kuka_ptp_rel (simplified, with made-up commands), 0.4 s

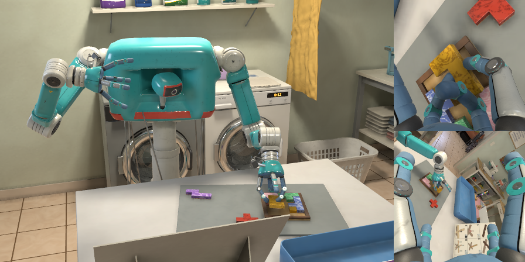R joints 45 32 -6 106 109 -77 52, 428 -92 443, -7 98 -19, 99 8 8, 126, tips 0 -73 123, 72 0 123, 0 72 123, -72 0 123. L joints 7 17 6 106 19 -77 89, 493 366 59, 60 -4 -80, -6 -100 1, 18, tips 0 16 123, 97 0 107, 0 -16 124, 17 0 79. Torso joints 515. Camera 1769 74 765, -94 3 -34, 4 100 -1

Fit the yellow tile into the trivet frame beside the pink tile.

L: PTP_REL {A1 -0.17, A2 -0.20, A3 -0.09, A4 -0.73, A5 -0.14, A6 0.88, A7 -0.27}
L: GRIP(3.8)
